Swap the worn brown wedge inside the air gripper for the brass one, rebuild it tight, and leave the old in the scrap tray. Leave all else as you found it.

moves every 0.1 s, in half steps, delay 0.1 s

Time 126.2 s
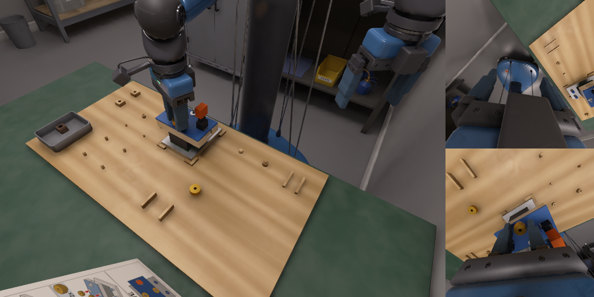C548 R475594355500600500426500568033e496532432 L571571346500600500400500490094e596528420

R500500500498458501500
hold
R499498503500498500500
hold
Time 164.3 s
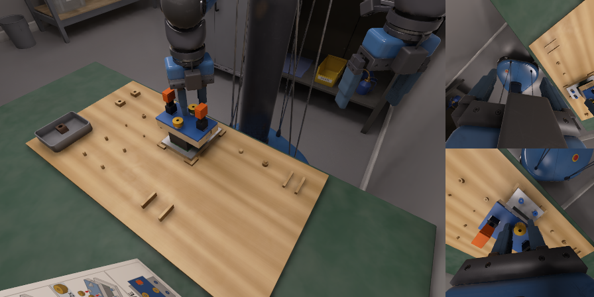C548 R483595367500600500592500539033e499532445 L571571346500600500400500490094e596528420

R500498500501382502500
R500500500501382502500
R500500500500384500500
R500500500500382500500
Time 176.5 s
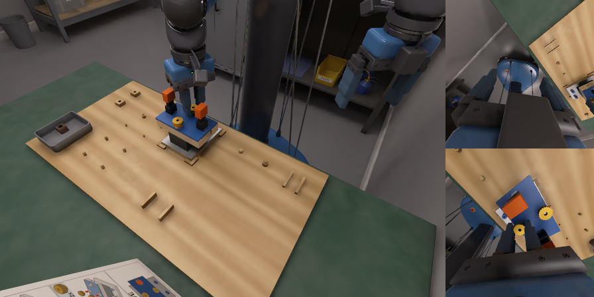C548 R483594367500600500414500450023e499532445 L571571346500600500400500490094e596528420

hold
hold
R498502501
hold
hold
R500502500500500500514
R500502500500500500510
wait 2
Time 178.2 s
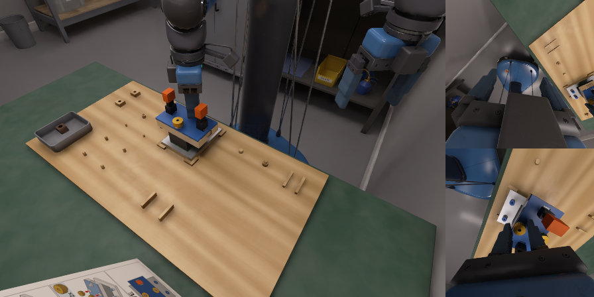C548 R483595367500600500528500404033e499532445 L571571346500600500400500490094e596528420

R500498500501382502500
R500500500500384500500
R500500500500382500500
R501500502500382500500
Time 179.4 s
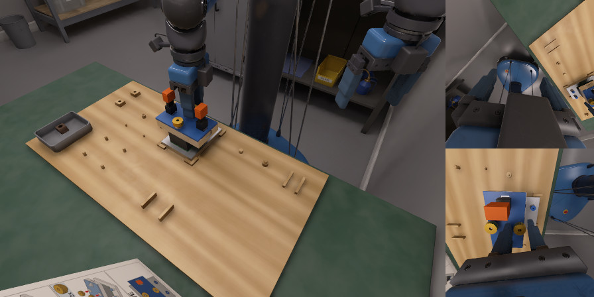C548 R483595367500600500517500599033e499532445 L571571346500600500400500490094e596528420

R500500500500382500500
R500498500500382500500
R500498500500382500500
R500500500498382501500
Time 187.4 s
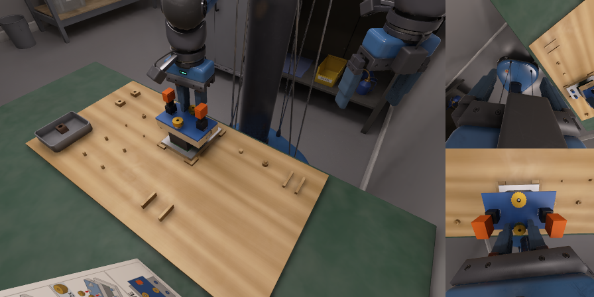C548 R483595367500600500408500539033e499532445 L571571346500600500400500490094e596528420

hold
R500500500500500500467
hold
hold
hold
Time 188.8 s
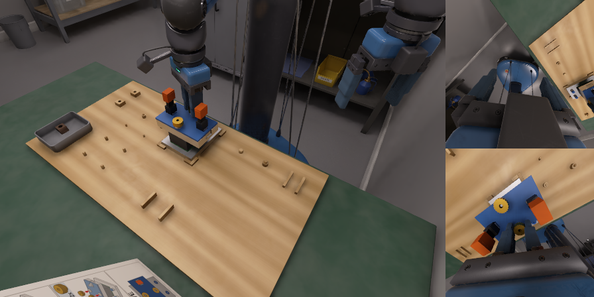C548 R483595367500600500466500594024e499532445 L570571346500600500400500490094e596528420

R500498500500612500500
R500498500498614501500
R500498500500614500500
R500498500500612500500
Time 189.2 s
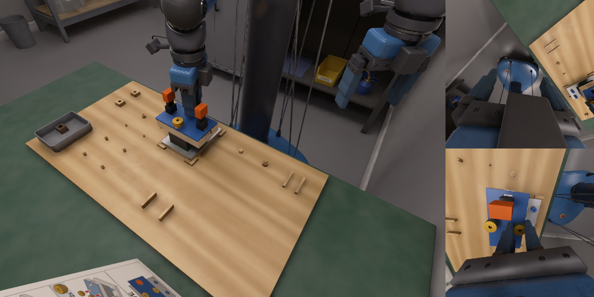C548 R483595367500600500539500592024e499532445 L571571346500600500400500490094e596528420

R500498500500612500500
R500498500500614500500
R500498500500612500500
R500498500500612500500
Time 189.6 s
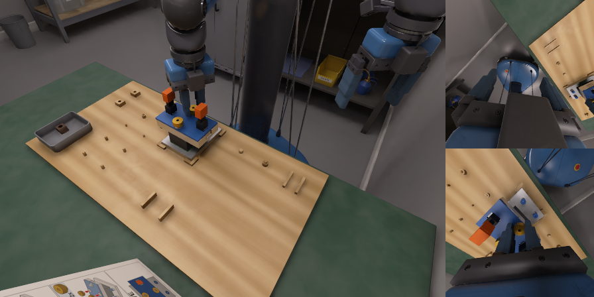C548 R483595367500600500598500520024e499532445 L571571346500600500400500490094e596528420

R500498500500614500500
R500498500500612500500
R500498500500612500500
R500498500500614500500
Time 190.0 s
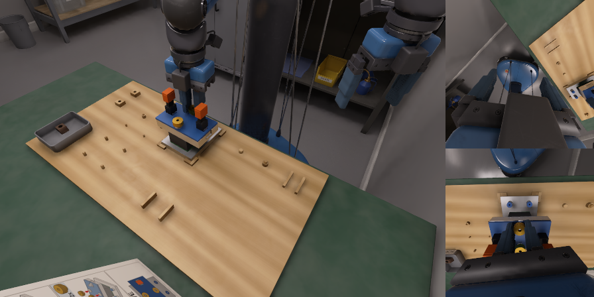C548 R483595367500600500579500439024e499532445 L571571346500600500400500490094e596528420

R500498500500614500500
R500498500500614500500
R500498500500612500500
R500500500500614500500
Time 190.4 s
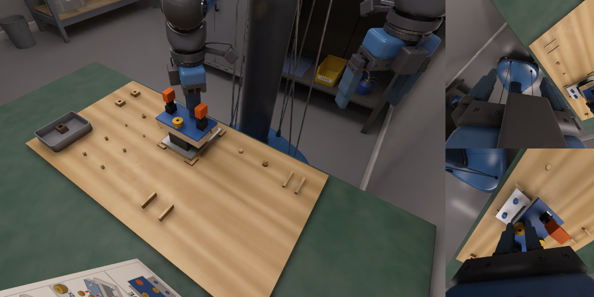C548 R483595367500600500506500400023e499532445 L571571346500600500400500490094e596528420

R500500500500616500500
R500500500500612500500
R500500500500578500500
R500500500500532500500
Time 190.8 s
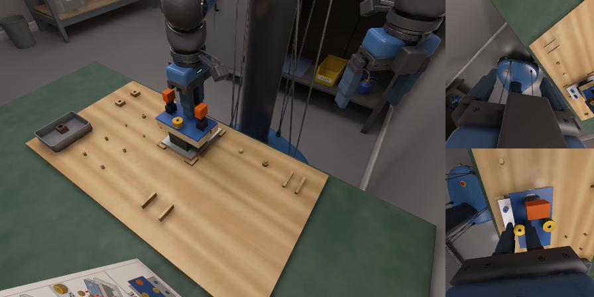C548 R483595367500600500432500427024e499532445 L571571346500600500400500490094e596528420

hold
hold
R498500501500518500500
R498500501500534500500
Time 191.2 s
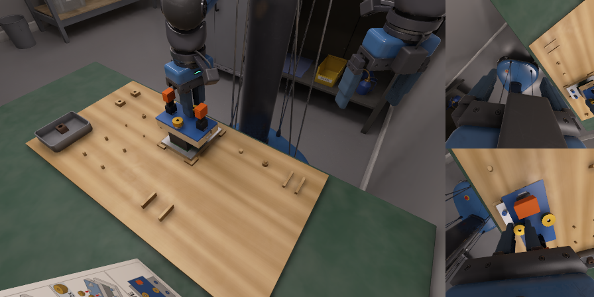C548 R483595367500600500428500431023e499532445 L571571346500600500400500490094e596528420

R500500500500526500500
R500500500500512500500
hold
hold
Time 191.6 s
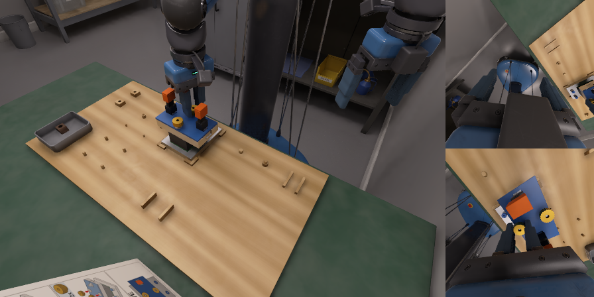C548 R483595367500600500418500443024e499532445 L571571346500600500400500490094e596528420

R500500500500502500515
R500500500500502500512
hold
hold
hold
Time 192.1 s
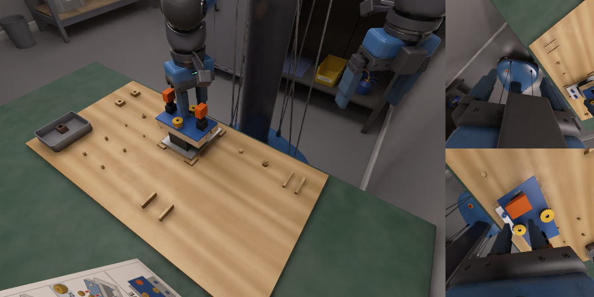C548 R483595367500600500417500444036e499532445 L571571346500600500400500490094e596528420

hold
R501490502498486501500
R502474504498460501500
R504462512497434504500
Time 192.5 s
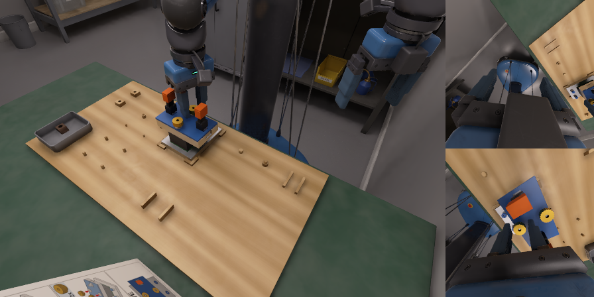C548 R483594367500600499422500437036e499532446 L571571346500600500400500490094e596528420

R507456521495414507500
R509454529494406510500
R511454533493404513500
R511454533494404514500
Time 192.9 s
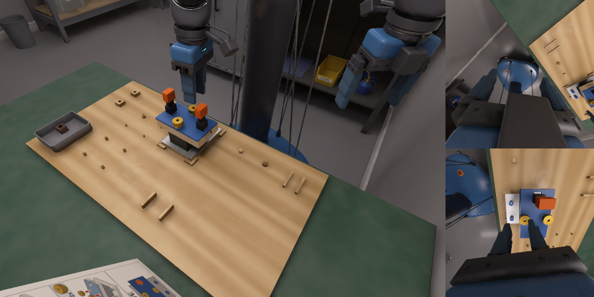C548 R485584372496600494477493403036e500530456 L571571346500600500400500490094e596528420

R511454533496404518500
R511454533497404520500
R511456533500404521500
R509460529500414521500
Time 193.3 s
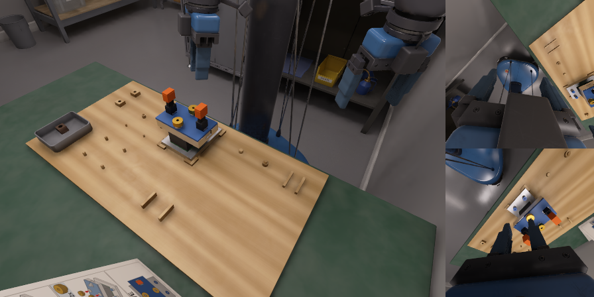C548 R487574379490598485549492413036e499527468 L571571346500600500400500490094e596528420

R508468523500432518500
R504478516502456512500
hold
R500498500500496500500
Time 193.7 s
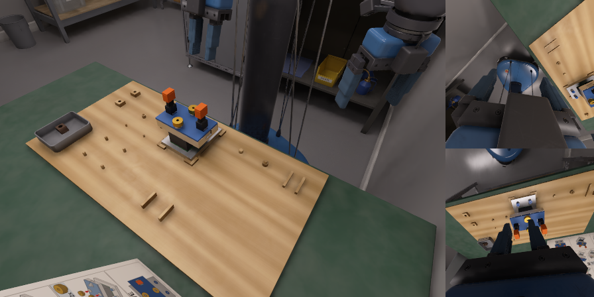C548 R489567384486597480582500443036e497524474 L571571346500600500400500490094e596528420

hold
hold
hold
hold
hold
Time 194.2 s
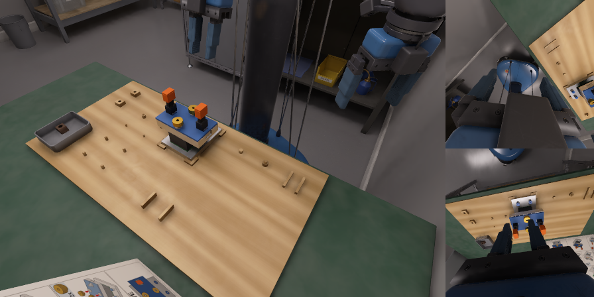C548 R489567383487597480582500443036e498524474 L571571346500600500400500490094e596528420

hold
hold
hold
hold
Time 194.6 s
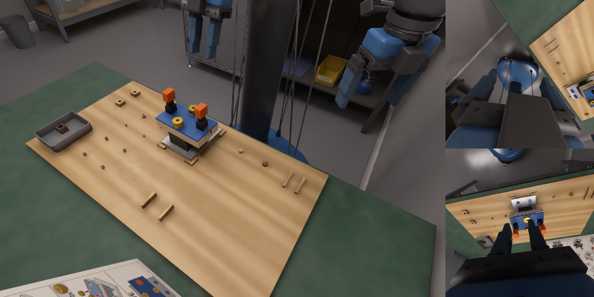C548 R489567383487597480582500443036e498524474 L571571346500600500400500490094e596528420

hold
hold
hold
hold
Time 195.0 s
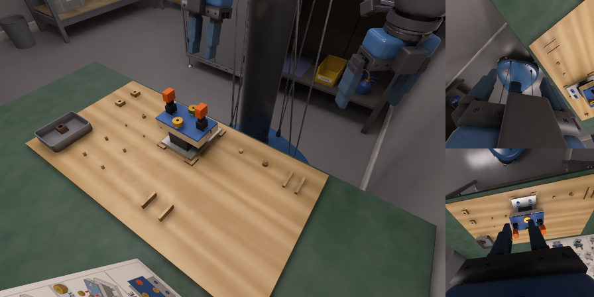C548 R489567383487597480582500443036e498524474 L571571346500600500400500490094e596528420

done
